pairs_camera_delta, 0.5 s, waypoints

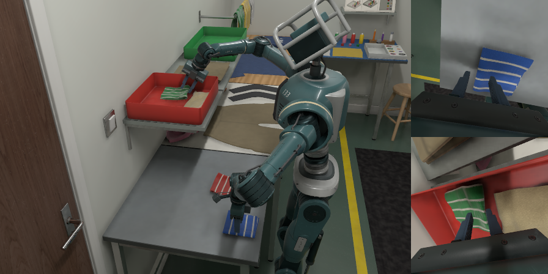R -88 -230 1780, -44 71 55, 87 50 5, 30. L 126 339 1458, 2 87 50, 23 -49 84, 43. Base. Camera 1095, -3 -86 -51

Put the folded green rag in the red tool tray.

R: position x=+24 y=-46 z=-35 rotation rx=+0.0 ry=+0.0 rz=+0.1 grip=+3 | base forward=+0 left=+0 turn_left=+0.0
